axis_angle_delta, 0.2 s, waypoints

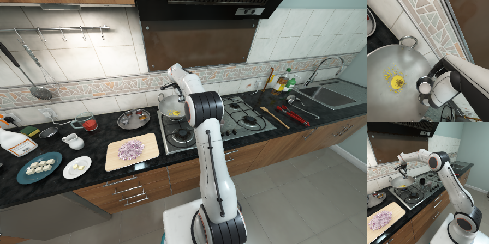R 838 -90 172, -1 -33 -94, 100 -1 -1, 36, tips 22 27 177, 22 104 178, 9 64 89, -14 61 80, -31 60 72. Base. Head -16 42. Camera 23 133 679, 71 -21 -67, -28 -96 0

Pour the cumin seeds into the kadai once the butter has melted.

position: -0.3 1.2 0.1; rotation: 0.94 -0.16 -0.32 9.5; gripper: 2.1; thumb: 0.1 1.3 -0.2; index: 0.1 -1.3 -0.2; middle: 0.0 0.0 0.0; ring: -0.1 0.0 0.1; little: 0.1 0.0 0.0
base: 0.0 0.0 0.0
